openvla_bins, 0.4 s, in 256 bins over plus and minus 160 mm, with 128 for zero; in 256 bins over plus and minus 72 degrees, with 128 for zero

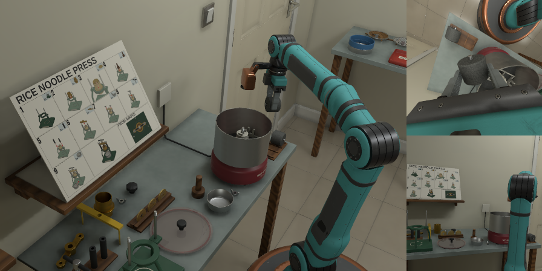R 259 -125 1834, -10 86 51, 17 52 -84, 57. Camera 1189, 6 -81 -58

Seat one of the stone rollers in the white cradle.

109 123 106 132 106 113 109
